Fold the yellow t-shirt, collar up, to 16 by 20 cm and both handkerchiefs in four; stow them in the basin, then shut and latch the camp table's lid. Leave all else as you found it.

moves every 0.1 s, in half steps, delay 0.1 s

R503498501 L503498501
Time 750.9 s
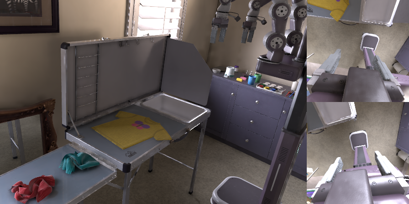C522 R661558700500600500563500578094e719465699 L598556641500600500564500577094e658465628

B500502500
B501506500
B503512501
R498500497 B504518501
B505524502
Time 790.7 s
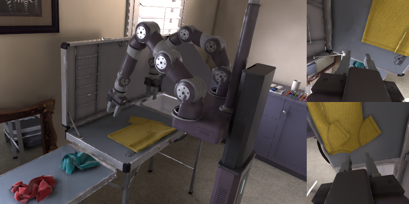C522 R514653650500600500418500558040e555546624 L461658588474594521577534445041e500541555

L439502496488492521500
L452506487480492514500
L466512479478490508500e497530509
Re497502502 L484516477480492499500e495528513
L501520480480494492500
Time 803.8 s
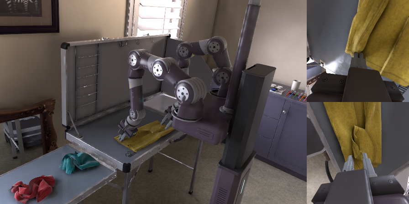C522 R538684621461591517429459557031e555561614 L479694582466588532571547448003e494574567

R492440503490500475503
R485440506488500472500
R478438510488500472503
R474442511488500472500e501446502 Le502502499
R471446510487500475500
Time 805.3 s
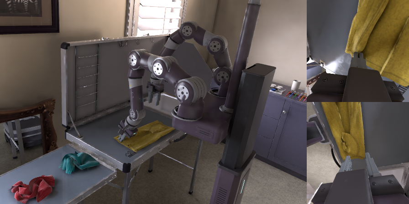C522 R518654629500600500420500560041e554540613 L479694582466588532571547448003e494574567

L505494497
L508488494
L513488491
L516488489
L518492488
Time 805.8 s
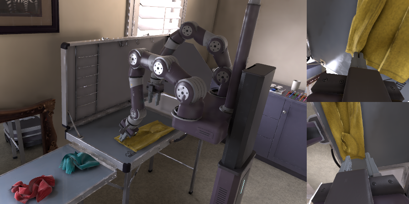C522 R518654629500600500420500560041e554540613 L481692581466588532571546448003e495572566

L521498485
L521502485
L521504485
L520506486
L516506489
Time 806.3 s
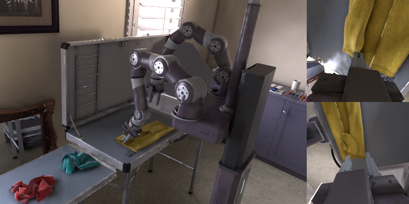C522 R518654629500600500420500560041e554540613 L486693577466588532571546448003e495574567

L510502493
hold
hold
hold
L502498499502500499516
hold
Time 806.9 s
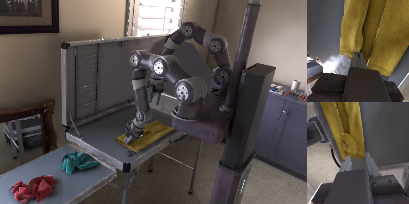C522 R518654629500600500420500560041e554540613 L487693576466588533571546448006e495575567

hold
hold
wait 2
R494500495500508500500 L503490498500502500503
R486500490500516500503 L505480494498502501506
R480502485500524500500 L509472492
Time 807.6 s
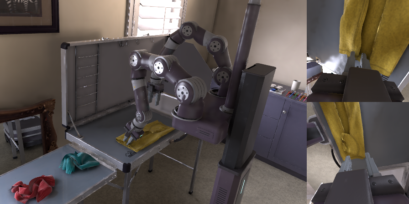C522 R517654628500600500423500564043e553540613 L488692576467588533571546447025e495573567

R474504479500530500500 L512466489501500502504
R470504477500532500500 L512466489
R469504476501532502500 L513470491502496499500
R466506472499532503500 L513474491504486495500
R467508469498530501500 L513476491507474493504
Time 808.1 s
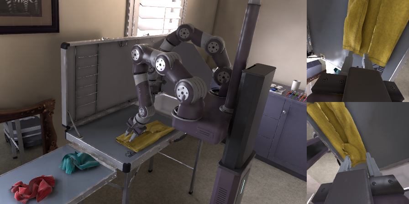C522 R509655622500600501444500583044e548544609 L490684573466588533573547450029e498565566

R464508469500528500500 L514476493508470494500
R463510467500526500500 L515476494510470493500
R463512464499526503500 L515478494509470492500
R461512461499528503500 L514480493509468492503
R462514463500528500500 L513482494509468492500
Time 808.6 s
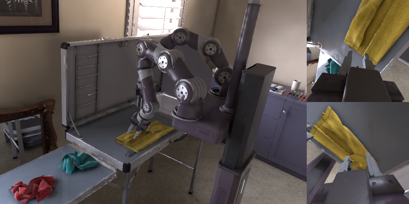C522 R498658614500600500468500595044e542550604 L494678571464588530587544476036e502559567

R462514463500528500500 L514484495509470492500
R466516465499528503500 L514486495509470492500
R469516466499528503500 L514490495509470492504
R475514467499526503500 L512494496510470493500
R478514469500526500500 L512496496510470493500
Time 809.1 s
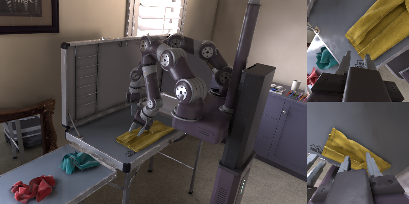C522 R488663604500600500494500600044e536557598 L497674570463589527593537506040e507556569

R482516471500526500500 L514498495512470492500
R482516474499524503500 L511500495512470492500
R484516473499522503500 L512502496513470491500
R484516473498522501500 L511502498513472491503
R485518474500522500500 L511504498512472492500
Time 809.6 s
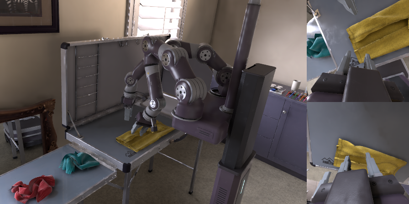C522 R483668596500600500517500598044e533564594 L500674569463589527589527536040e509557570

R487518477500522500500 L511504498512472492500
R493510486499514503500 L508502497507482495500e510502493
L504500499
R504498499500500500500
R502496499
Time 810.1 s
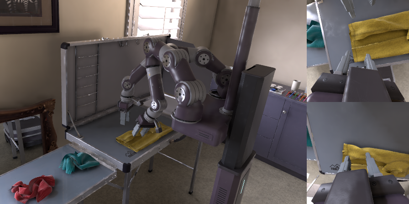C522 R480671592500600500530500595044e532568592 L501675568462589526583520551043e511558570

R497508492500508500500 L503504501505492497500
R491514484500516500500 L507506500510480493500
R493512486500514500500 L506504498508482494500
hold
L504500499500498500500
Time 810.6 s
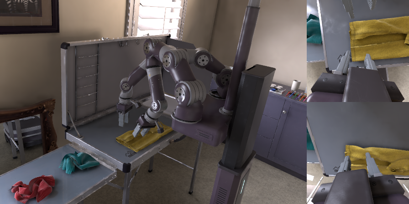C522 R478673590500600500538500592044e531571591 L502676568463589527578514561043e510559571

hold
R500504493500506500500 L506502501503492498500
R503498501500500500500 L502498499500500500500
hold
hold
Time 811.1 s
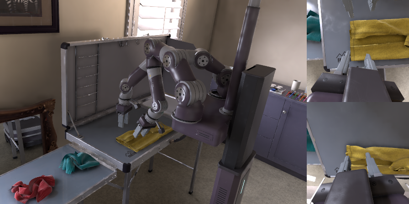C522 R478673590500600500538500592044e531571591 L502677568463589526578514561043e511559571

hold
hold
R502498499
R501498497500492500500 L497496492501496497500
R502498496500484500500 L493492483502492496497
R504500492500474500500 L489488474501488494500
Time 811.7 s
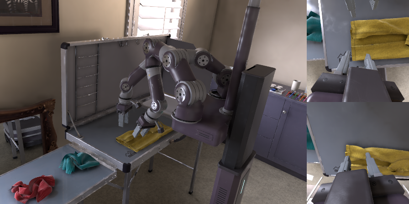C522 R478673589500600500532500595044e531571590 L501676566464590526576513563040e509558569

R505500489500468500503e501500497 L486488469502486492496e475480457
R506500488500466500500 L485488467502484492500
R508502487500466500500 L486486466502484492497
R506502488498466501500 L486486469502484492500
R506502488500466500500 L487490470502484492497
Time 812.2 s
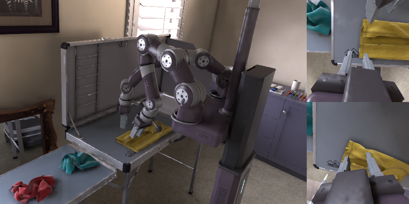C522 R480674586500600500501500600047e531571589 L497673558468592522567506574033e501553557

R508502487500466500500 L486492473502484492500
R510504486500466500503 L486492473502486492500
R510504486500466500500 L486492476501488494500
R510504486500466500500 L487494477501492494500
R510506486498468501500 L490496478501496497500
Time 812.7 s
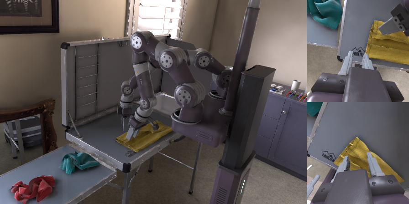C522 R481675582500600500469500595050e531571586 L492671551472594520558500581030e496549546

R511508485498468501500 L488494479
R512510482500466500500 L488494479
R514514481500466500500 L489496481
R516516481500466500500 L489496481
R516516481500466500503 L490496482
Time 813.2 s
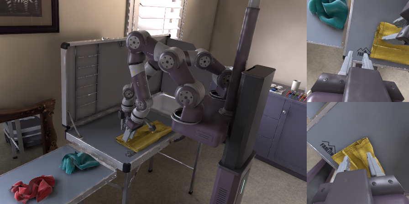C522 R484679577500600500441500581050e532572583 L488671545472594520558500582030e492548538

R515516480500466500500 L491496484
R515516480500468500500 L491496484
R513514484499474503500 L492498488
R511510488498480501500 L495498493
R508504494500488500500 L501498497
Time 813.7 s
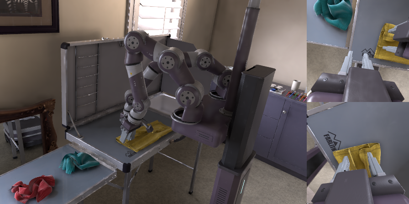C522 R487684572500600500421500562053e532574580 L486670542472594520558500582030e491547533

hold
hold
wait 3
R504498502 L503496501
L504496502
hold
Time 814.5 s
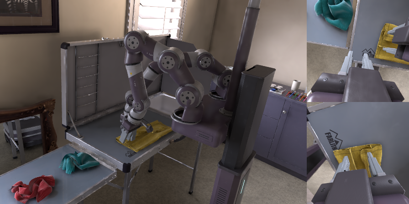C522 R488684572500600500420500560053e532574580 L486670542472594520558500582030e491547533

hold
hold
R502508499
R503518498500500500505
R503528498
R503532498
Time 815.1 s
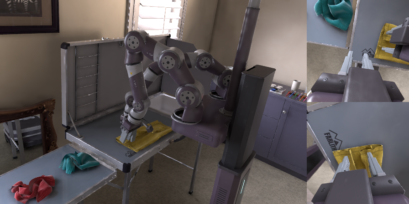C522 R488687572500600500420500560058e531577580 L486670542472594520558500582030e491547533

R503528498
R503520498498502501500
hold
R503502501500500500503
hold
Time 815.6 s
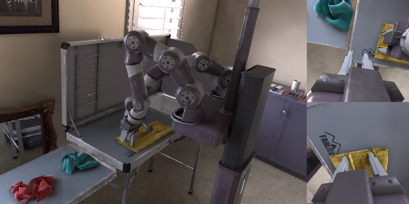C522 R488693572500600500421500561058e530582579 L486670542472594520558500582030e491547533

hold
R502498499498500501497
hold
hold
hold
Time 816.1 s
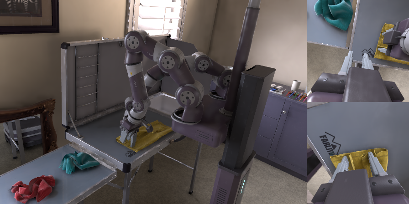C522 R488693571500600499421500561058e530582579 L486670542472594520558500582030e491547533

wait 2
R503500501
R503504501
R503506501
R501504502
R501504502
R503506501
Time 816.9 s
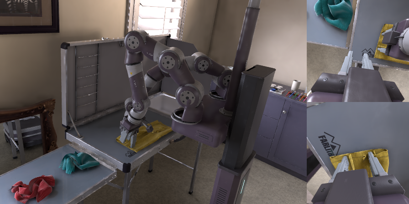C522 R488694571500600499421500561058e530583579 L486670542472594520558500582030e491547533

R503504501500500500503
hold
hold
R506502501500500500497
hold
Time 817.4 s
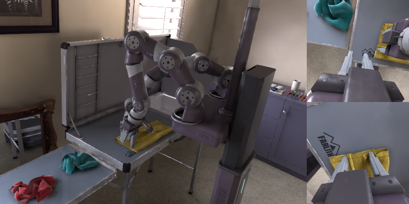C522 R487694571500600499421500561060e530583579 L486670542472594520558500582030e491547533

hold
hold
R503504501500500500490
R503504501500500500490
R504504499500500500495
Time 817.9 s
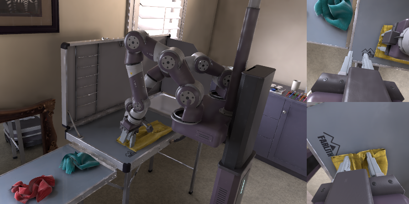C522 R487694571499600500421500561048e530583579 L486670542472594520558500582030e491547533

hold
R506504501502500499490
R506504501501500497490
R506504501499500498495
hold
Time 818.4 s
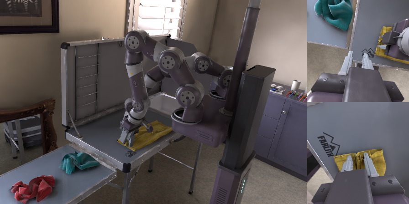C522 R487694571500600500421500561029e530583579 L486670542472594520558500582030e491547533

R506504501500500500490
R504506499500500500490
R504506499500500500493
hold
R506504501500500500493
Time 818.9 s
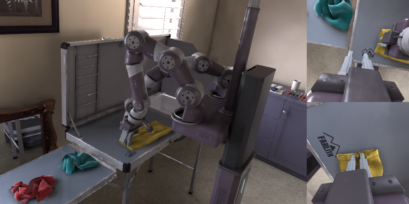C522 R487694571500600500421500561014e530583579 L486670542472594520558500582030e491547533

R506504501500500500493
R506506501
hold
hold
hold
R506504501
hold
R506506501
hold
hold
hold
hold
R506504501
hold
R506506501
hold
hold
hold
hold
hold
R506504501
hold
R506506501
hold
hold
hold
hold
hold
hold
R506504501
hold
R506506501
hold
hold
hold
hold
hold
hold
R506504501
hold
R506506501
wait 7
R506504501
hold
R506506501
hold
hold
R507490503 L498498494
R508472504501500497500 L495498486
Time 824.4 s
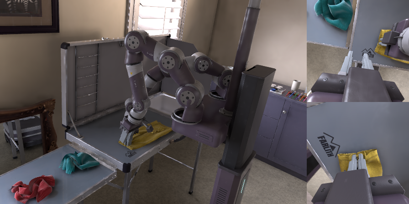C522 R488693572499600500421500561006e531582579 L485670541472594520558500582030e491547533

R507454507 L495498479
R511442509 L496500476
R513440513 L496500481
R516442516 L497498485
R516446520499500498500 L500498490497500499500
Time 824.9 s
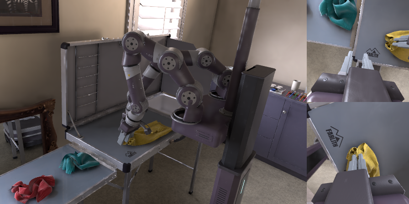C522 R490679574500600500421500561006e534568581 L483670536472594520558500582030e489547526

R518448522497500499500
R523448526497500502500 L504498499
R527448532495500503500 L507498500
R531452537495500503500 L508498502
R533458541495500503500 L507498503
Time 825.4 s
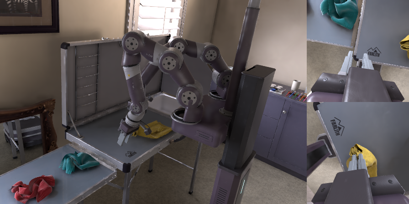C522 R496666582497600496420500561006e540554588 L484670536472594519558500582030e489547526

R534464542492500503500 L506498505
R532468543492500503500 L507498507
R535474544493500505500 L508498512
R536476546493500505500 L511498516
R537480547493500505500 L515498521
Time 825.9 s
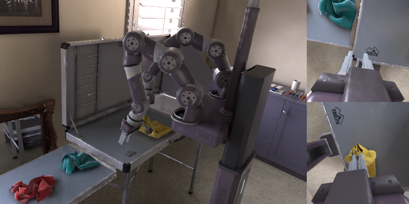C522 R505658594493599489420501560006e549545597 L486670538472594519558500582030e490547529

R538482549493500505500 L517498525
R540486550492500506500 L518498526
R540492550492500506500 L519498528
R540498550492500506500 L522500529
R540504548491500504500 L523502530
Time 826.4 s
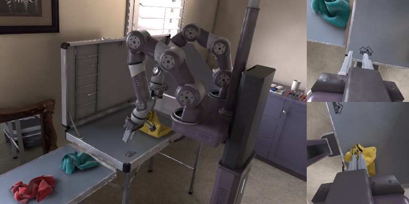C522 R515655607487597481420501560006e558541607 L490670545472594519558501582030e494548539

R541508549491500504500 L523502533
R540512548492502506500 L524502535
R539514546492502506500 L525502536
R538514544492500506500 L527504535
R537520543492500506500 L528506537
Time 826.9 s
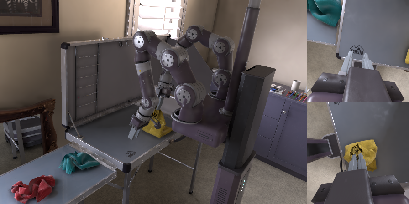C522 R525659621481594472420502560006e565545619 L497671554472594519558501582030e501549552

R534526542490500507500 L530506540
R533532541490500507500 L532506543
R534538539490500507500 L533506545
R530542533492500506500 L531506542
R525544526493500507500 L528506537
